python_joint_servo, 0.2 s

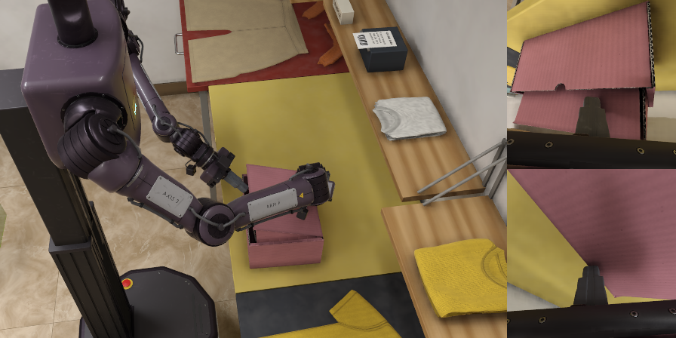R joints 39 11 -43 54 -55 -33 23, 580 -11 138, 19 40 -89, -91 42 -1, 0. L joints -1 42 -67 107 24 -21 28, 380 43 145, 70 -44 -56, 53 85 -1, 0. Torso joints 945. Base. Camera 272 -982 1397, 9 65 -75, 99 -14 -1
right.servo_j([0.687, 0.191, -0.744, 0.939, -0.960, -0.574, 0.405])
right.gripper.move(0.000)
left.servo_j([-0.026, 0.740, -1.163, 1.861, 0.425, -0.371, 0.486])
left.gripper.move(0.000)
torso.move(0.945)
base.move(0.000, 0.000, 0.000)

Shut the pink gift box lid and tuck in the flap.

right.servo_j([0.686, 0.190, -0.745, 0.937, -0.965, -0.577, 0.408])
left.servo_j([-0.027, 0.737, -1.163, 1.857, 0.426, -0.369, 0.485])
